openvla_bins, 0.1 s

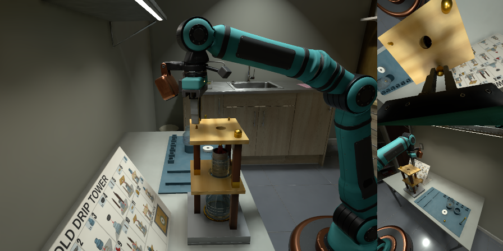R 23 -21 662, 4 94 33, -26 33 -91, 19. Camera 562, -2 -94 -33

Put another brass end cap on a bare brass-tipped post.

128 130 129 128 128 128 0
